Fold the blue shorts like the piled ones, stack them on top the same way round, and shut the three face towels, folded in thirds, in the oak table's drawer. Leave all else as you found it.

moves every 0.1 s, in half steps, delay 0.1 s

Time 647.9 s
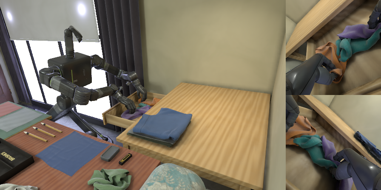C523 R463677584516599494591483462013t516540623i521569625m504569625r487563621l473566609e395616528 L481678632487599507412485544000t515459623i521445625m503444625r487450621l473448609e432640710

R494498500504500509500t499493501i500497500m500498501r500502500l500502500 L497494499505500507500t500504501i500498500m501498500
R492498501504498509500t499483501i500502500m500502500r500508500l500508500 L497492499504500509500t500512501i499492500m501493500r500489500l499490500
R492498501504498509500t499488500i500498500m500498500r500504500l500503500 L499492498504500509500t500508501i499496500m501497500r500496500l500495500
R492498501504500509500t499486500i500504500m501504500r501509500l500506500 L498492501503500507500t500510500i499492500m500493500r500493500l500492500
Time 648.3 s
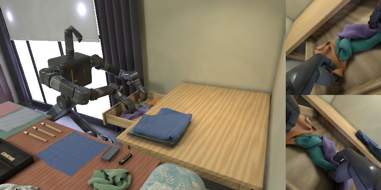C523 R462677584510599496592489462028t515527624i521570625m504570625r487568621l472571610e395615527 L481677633481598509413479544015t515468624i521439625m504438625r487439621l472438609e434640708

R492496501504500509500t500495500i501501500m501501500r501505500l500502500 L497492499503500507500t500502500i500498500m500498500r500497500l500496500
R493496503504500509500t500493500i501507500m501507500r501511500l500507500 L497492499505500507500t500506500i500494500m500493500r500493500l500492500
R492496501504500509500t500499500i500504500m500504500r500507500l500503500 L499494498505500507500t500501500i500498500m500498500r500497500l500496500
R494496500504500509500t500494500i500509500m500509500r500511500l500507500 L497492499504500505500t500506500i500493500m500494500r500493500l500493500
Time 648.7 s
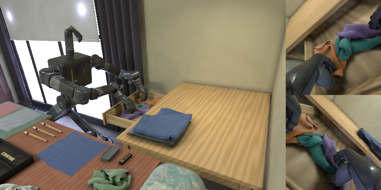C523 R460677585504600498592495461041t515519624i521575625m504575625r488577621l472576610e396614527 L481676632477597512414474543026t515473624i521433625m504433625r487433621l473431609e436640706

R494494500503500507500t500498500i500505500m500505500r500505500l500503500 L498492501502500506500t500502500i500498500m500498500r500498500l500498500
R494494500505500507500t500493500i500509500m500509500r500509500l500507499 L498492501502500506500t500506500i500494500m500494500r500494500l500494500
R494494500505500507500t500497500i500505500m500505500r499500500l500503499 L500492500503500507500t500502500i500498500m500498500r500498500l500498500
R496496500503500507500t500494500i500508499m500508500r499501500l500505500 L497494499t500505500i500495500m500495500r500495500l500495500
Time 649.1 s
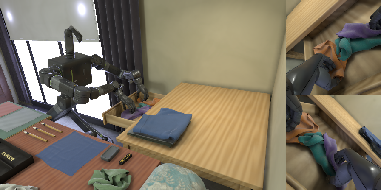C523 R459676585500600500592500461053t515515624i521582625m504582625r488585621l472582609e396614527 L481675633473595513415470543034t515478624i521429625m504428625r487428621l473426609e437640705

R498496501502500506500r500499500 L497494499503500503500
Ri500504500 L497496499
Rm500502500r500499500
R497498499i500500501m499500501
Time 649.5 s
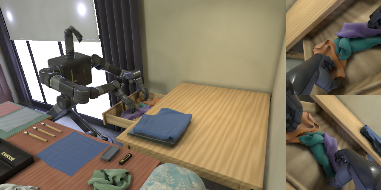C523 R459675585497600501592503461062t515510624i521587625m504587625r487584621l472586609e396613527 L481675633471595515415468542042t515481624i521425625m504425625r487424621l473422609e438639704

Ri500499500m499499501
Ri500498500m500498501
Ri500497500
R496492500500498500500m500498500 L497492499t500501500i500499500m500499500r500499500l500499500
R496482500i500497500m500498500e499498498 L499482498499498498500
R496468500500496500500m500498500e500492494 L501470497499498496500t500502500i500498500m500499500r500498500l500498500
R495456498500496500500m500498500 L502458495496498495500m500499500r500499500
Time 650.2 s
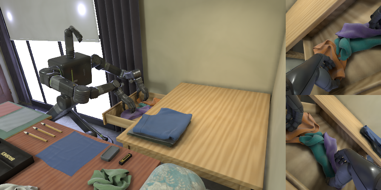C523 R459673585497600501593503462059t515510624i521584625m504585626r487584621l472586609e396612526 L481673633472595514415468542043t515482624i521424625m504424625r487423621l473422609e439639704

R494448496499494498500 L502450493495498491500t500502500i500498500m500498500r500498500l500498500
R495446493499494496500 L503446490494496485500r500499500l500499500e507484506
R494446490498492494500 L503446490492494479500t500502500m500498500r500498500l500499500
R492448486498492494500 L502446489491494478500i500499500m500499500l500499500
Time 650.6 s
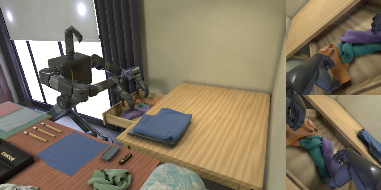C523 R458664584498600500594502466058t515510624i521583625m504583626r487584621l472586609e395607523 L482664631478597511412476541047t515484624i521422625m504422625r487422621l473420609e440636704

R492448484497492493500 L503448486489494476500t500502500i500498500m500499500l500498500
R493450481497490493500 L505450485489494476500l500499500
R491450478499490492500 L507450484491494476500m500499500r500499500l500499500
R490452474499490492500 L507450484491494476500
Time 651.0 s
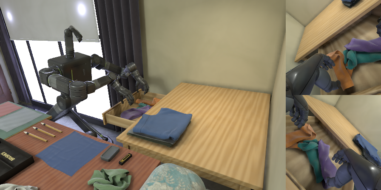C523 R457656582503600499596497471058t515510624i521583625m504583626r487584621l472586609e393603520 L483656629491600504408491539050t515486624i521421625m504421625r487421621l473418609e440636705

R490458474499490492500 L507456484491494478500t500501500m500499500r500499500l500499500
R492466479498492494500 L506466487493496483500
R494476485499494496500 L503478492496498489500
L500488496
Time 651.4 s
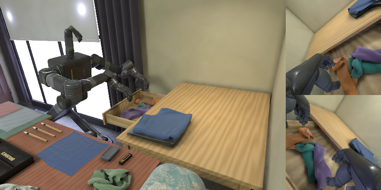C523 R456647577508600498597492478058t515510624i521583625m504583626r487584621l472586609e389598513 L486647625507600498407507535051t514486624i521420625m504420625r487420621l473417609e441635704

hold
hold
hold
L504506500499500498500t501497500i500501500m500501500r500502500l500502500
L513516501499502498500t501490499i500505500m500503499r500505500l500506500
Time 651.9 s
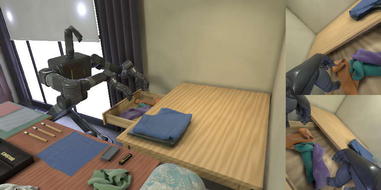C523 R456647576508600498597491478058t515510624i521583625m504583626r487584621l472586609e389597513 L486647625508600497407509535051t514486624i521420625m504420625r487420621l473417609e441635704

L522528502499504496500t500495500m500505500l500504500
L528534500498504494500t500496500i500502500m500502500r500505500l500505500
L528538500498504494500t501484497i500509499m500505499r500505500l500505500
L525540499498506494500t500497500i500504500m500504500l500503500
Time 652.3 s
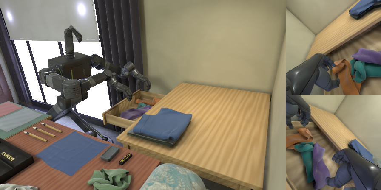C523 R456647576508600498597491478058t515510624i521583625m504583626r487584621l472586609e389597513 L490652625510599496408511537041t515480624i521425625m504424625r487425621l473422609e439636706

L523542499498506494500t500498500i500504500m500504500r500505500l500504500
L522544500497506493500t499501502i500503501m500506501r500505500l500504500
L517544500496506491500m500504500r500505500l500504500
L514544499495508487500t500497500i500505500m500505500r500505500l500505500
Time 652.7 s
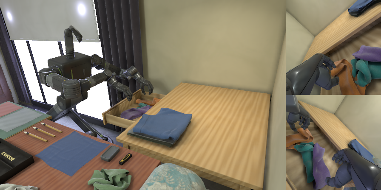C523 R456647576508600498597491478058t515510624i521583625m504583626r487584621l472586609e389597513 L496660625513599494410515540029t515474624i521430625m504429625r487431621l473428609e436638707

L513546499494508485500t500496500i500506500m500505500r500504500l500505500
L511546500492508484500t500495500i500506500m500505500r500504500l500505500
L506540500492508486500m500505500l500504500
L504530499494506490500t501492498i500505499m500502500
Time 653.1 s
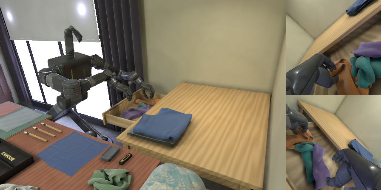C523 R456647576508600498597491478058t515510624i521583625m504583626r487584621l472586609e389597513 L499670625522597488414525544017t515469625i521438626m504436625r487437621l473435609e429642711

L500516500t500499500i501500500m500502500
Lt500501500i500499500
hold
hold
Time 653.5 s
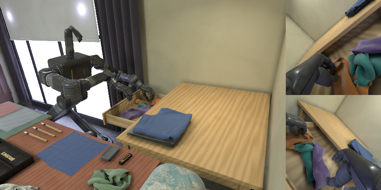C523 R456647576508600498597491478058t515510624i521583625m504583626r487584621l472586609e388597513 L500674625525596486416529546013t515467624i521439625m504439625r487438621l473436609e428643711

L497502499
L499508498
L499512498
L499510498
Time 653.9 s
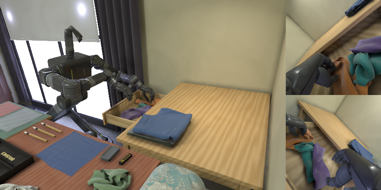C523 R456647576508600498597491478058t515510624i521583625m504583626r487584621l472586609e388597513 L500675625525596486416529546014t515467624i521439625m504439625r487438621l473436609e427643711

L499510498
L499510498
hold
hold
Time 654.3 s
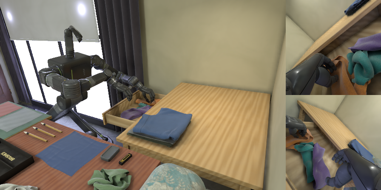C523 R456647576508600498597491478058t515510624i521583625m504583626r487584621l472586609e389597513 L500677625525596486416529546014t515467624i521439625m504439625r487438621l473436609e427644710

hold
L500502500t500501500
L500506500
hold
L497502499
